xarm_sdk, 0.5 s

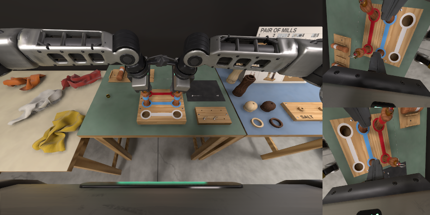R 447 -50 154, 31 18 -93, 95 -1 31, 0. L 446 53 160, 32 -15 -94, -95 0 -32, 0. Base. Head 0 55. Camera 112 0 487, 57 0 -82, 0 -100 0
right.set_servo_cartesian([447.2, -49.5, 153.7, 161.4, -9.8, 92.6])
right.set_gripper_position(0)
left.set_servo_cartesian([445.7, 52.8, 159.6, -161.1, -8.0, -92.8])
left.set_gripper_position(0)
base.move(0.0, 0.0, 0.0)
head.move(0.0, 54.9)

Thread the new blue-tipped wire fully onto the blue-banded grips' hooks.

right.set_servo_cartesian([448.9, -49.6, 158.7, 198.2, -9.3, 86.4])
left.set_servo_cartesian([450.4, 55.1, 163.8, -197.7, -7.8, -87.2])
base.move(0.2, 0.0, 0.0)
